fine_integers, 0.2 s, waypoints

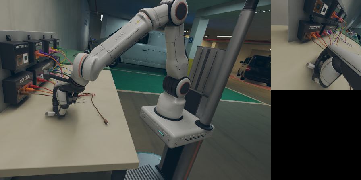R 630 -89 850, 18 3 -98, 16 -99 0, 0, tips 22 55 155, 27 74 157, 9 65 88, -14 62 79, -32 60 72. Base. Camera 647 534 1210, -50 -80 -31, -86 47 18
63002,-8944,85025,-31065,-2473,-2897,0,2175,5539,15474,2679,7386,15657,939,6457,8810,-1419,6166,7878,-3169,5963,7156,0,0,0

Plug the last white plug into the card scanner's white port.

62995,-8937,84936,-31065,-2470,-2879,649,2475,4339,15574,2479,8986,15656,939,6157,9809,-1419,5866,8778,-2969,5563,8256,5,3,0
